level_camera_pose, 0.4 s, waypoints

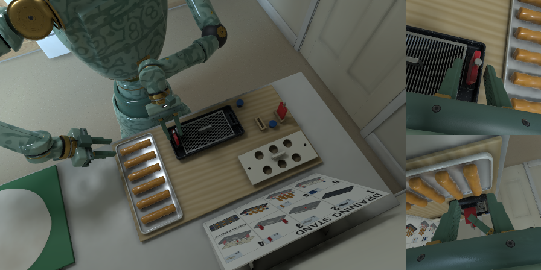R -327 815 364, 66 70 28, -40 0 92, 39. L -120 826 418, 27 75 -61, -92 1 -39, 32. Base. Camera 912, -2 89 45, 100 3 0
R418704341566570528460500592039 L470707354527575439408501461032 B500500500

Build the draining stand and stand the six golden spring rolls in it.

L470694360526575439408499460032
